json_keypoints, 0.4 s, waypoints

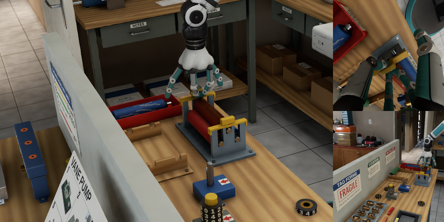R 570 -102 119, 1 0 -100, 0 100 0, 8, tips 0 -12 144, 89 -29 145, 6 10 144, -6 11 144, -89 -29 145. Base. Camera 1151 1349 844, -28 -85 -45, -93 35 -8
{"arm": {"points": [568.3, -102.1, 239.0, 569.6, -116.4, 119.0, 569.7, -88.2, 119.0], "thumb": [0.0, -12.1, 144.5], "index": [89.5, -29.1, 144.8], "middle": [6.3, 10.4, 144.4], "ring": [-5.9, 10.6, 144.1], "little": [-89.0, -28.6, 145.3]}, "base": [0.0, 0.0, 0.000]}

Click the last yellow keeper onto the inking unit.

{"arm": {"points": [568.6, -102.5, 233.4, 569.0, -129.2, 113.4, 569.0, -75.7, 113.4], "thumb": [0.0, 27.6, 106.7], "index": [90.0, -29.0, 144.6], "middle": [-14.4, -19.5, 113.0], "ring": [13.7, -18.3, 113.6], "little": [-88.9, -28.6, 145.4]}, "base": [0.2, 0.0, 0.000]}
